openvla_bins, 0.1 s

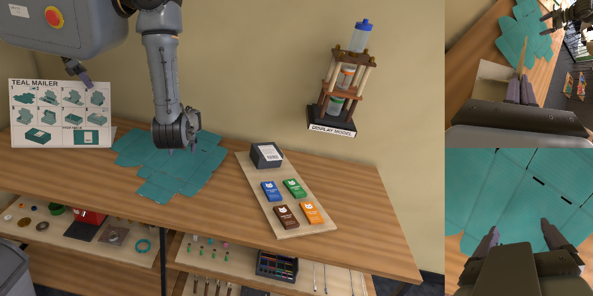R -184 11 1307, -18 63 76, 95 -9 31, 90. L -603 -286 1329, 55 82 18, 18 9 -98, 7. Base. Camera 836, 10 -82 -57

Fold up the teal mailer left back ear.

128 128 128 128 128 128 244 128 128 128 128 128 128 0 128 128 128
